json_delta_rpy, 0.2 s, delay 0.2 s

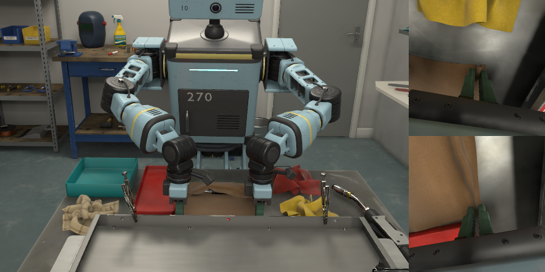R 593 -85 14, 1 0 -100, 100 1 1, 8. L 585 141 14, 1 0 -100, 100 0 1, 10. Base. Camera 1607 13 659, -93 -3 -36, -3 100 1

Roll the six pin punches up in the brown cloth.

{"right": {"position": {"x": -1.6, "y": -0.4, "z": 0.0}, "grip": 0.05}, "left": {"position": {"x": -1.5, "y": -0.6, "z": 0.0}, "grip": 0.06}}
